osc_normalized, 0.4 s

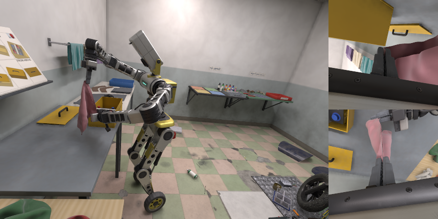R 484 55 1184, 15 11 -98, -21 98 8, 2. L 446 48 955, 24 -91 -34, 97 26 0, 2. Base. Camera 492 1041 1400, -45 -82 -35, -89 44 13

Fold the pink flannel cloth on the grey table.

[-0.002, 0.000, -0.004, 0.000, 0.000, -0.007, 0.91, -0.006, 0.037, 0.015, 0.020, 0.004, -0.012, 0.90, 0.000, 0.000, 0.000]
